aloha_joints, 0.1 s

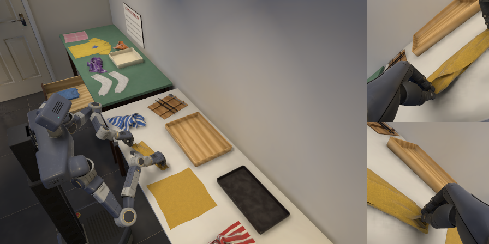R joints 55 50 -87 112 18 -60 40, 533 -120 845, 32 8 -94, 91 24 33, 0, tips 14 39 126, 20 50 126, 3 50 126, -13 47 122, -28 49 109. L joints 38 72 -98 129 22 -98 89, 423 101 870, 21 1 -98, -98 -7 -21, 0, tips 15 -39 126, 21 -51 126, 5 -48 126, -12 -46 122, -27 -49 109. Torso joints 485. Base. Camera 109 -1141 2159, 38 65 -66, 86 -50 0
[0.668, 1.251, -1.708, 2.256, 0.376, -1.708, 1.560, 0.00, 0.015, -0.039, 0.126, 0.021, -0.051, 0.126, 0.005, -0.048, 0.126, -0.012, -0.046, 0.122, -0.027, -0.049, 0.109, 0.955, 0.869, -1.521, 1.948, 0.318, -1.052, 0.705, 0.00, 0.014, 0.039, 0.126, 0.020, 0.050, 0.126, 0.003, 0.050, 0.126, -0.013, 0.047, 0.122, -0.028, 0.049, 0.109, 0.485, 0.000, 0.000, 0.000]

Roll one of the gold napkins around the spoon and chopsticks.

[0.661, 1.228, -1.749, 2.265, 0.338, -1.724, 1.589, 0.00, 0.017, -0.059, 0.119, 0.020, -0.043, 0.123, 0.005, -0.043, 0.123, -0.012, -0.046, 0.122, -0.027, -0.050, 0.109, 0.981, 0.852, -1.544, 1.958, 0.304, -1.031, 0.697, 0.00, 0.017, 0.059, 0.119, 0.020, 0.040, 0.122, 0.004, 0.044, 0.123, -0.013, 0.048, 0.122, -0.028, 0.049, 0.109, 0.485, 0.000, 0.000, 0.000]
